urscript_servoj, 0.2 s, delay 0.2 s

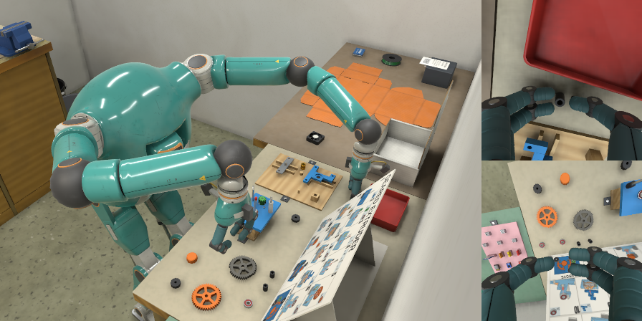R joints 127 64 -83 80 110 -98 -45, 560 -209 1053, -1 0 -100, 0 100 0, 18, tips 0 -18 129, 12 17 130, -12 17 130. L joints 110 59 -94 62 -74 77 -45, 638 300 857, 1 -1 -100, 35 -94 1, 18, tips 0 18 129, 12 -17 131, -12 -17 131. Torso joints 410. Base. Camera 937 -683 1783, -46 62 -64, 80 61 1
servoj([2.2197, 1.1197, -1.4526, 1.3996, 1.9162, -1.7174, -0.7902]) # right
rq_move(219) # right
set_thumb([0.000, -0.018, 0.129]) # right
set_index([0.012, 0.017, 0.130]) # right
set_middle([-0.012, 0.017, 0.130]) # right
servoj([1.9142, 1.0372, -1.6335, 1.0807, -1.2966, 1.3433, -0.7900]) # left
rq_move(219) # left
set_thumb([0.000, 0.018, 0.129]) # left
set_index([0.012, -0.017, 0.131]) # left
set_middle([-0.012, -0.017, 0.131]) # left
set_torso([0.410])
set_base([0.000, 0.000, 0.0000])

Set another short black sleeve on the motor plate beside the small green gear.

set_index([0.012, 0.017, 0.131]) # right
set_middle([-0.012, 0.017, 0.131]) # right
servoj([1.9085, 1.0337, -1.6375, 1.0853, -1.3070, 1.3335, -0.7823]) # left
rq_move(217) # left
set_thumb([0.000, 0.019, 0.129]) # left
set_index([0.012, -0.018, 0.131]) # left
